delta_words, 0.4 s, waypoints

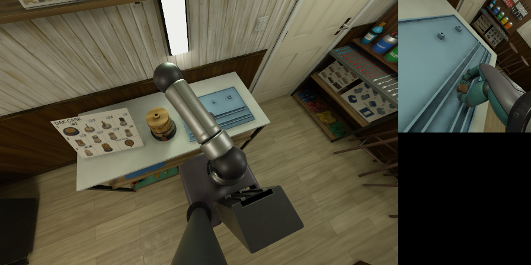R 67 867 506, 0 100 1, 86 0 50, 21, tips 15 27 124, 24 63 126, 7 63 125, -10 42 57, -21 40 52. Base. Camera 918, 0 90 43, 100 0 0

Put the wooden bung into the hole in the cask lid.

R left 29 up 68 near 4 tipaway 0 close 15t501511497i499495499m500494498r500500499l500501499 B500500500
